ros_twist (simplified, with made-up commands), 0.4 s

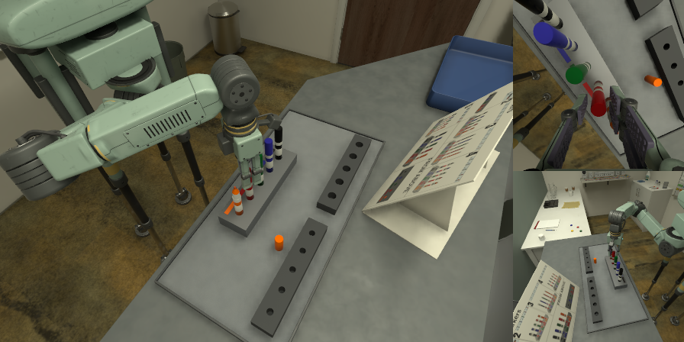R 592 26 143, 1 0 -100, 94 -34 0, 34. Base. Camera 934 -261 707, -46 42 -78, 73 69 -5

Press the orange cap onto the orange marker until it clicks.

twist: {linear: {x: 0.026, y: -0.008, z: 0.142}, angular: {x: 0.01, y: 0.02, z: -0.67}}
gripper: {position: 0.034}
cmd_vel: {linear: {x: 0.000, y: 0.000}, angular: {z: 0.000}}
